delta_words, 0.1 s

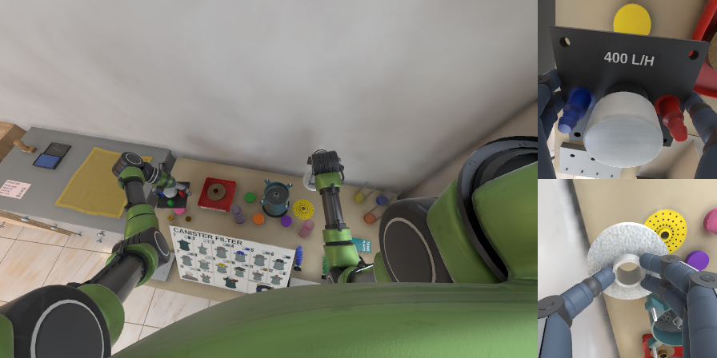R 187 802 416, 0 100 0, -21 0 -98, 23, tips 0 -20 144, 12 20 146, -12 19 146. L -407 873 378, 0 100 0, 100 0 -1, 113, tips 0 64 146, 12 -66 147, -12 -66 147. Base. Head -14 63. Camera 984, 0 89 45, 100 0 0

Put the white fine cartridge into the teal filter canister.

R left 66 up 27 near 18 ccw 5 close 15t500509497i500493498m500492497 L up 1 close 15t500454499i500535502m500535502 B500500500 E500500
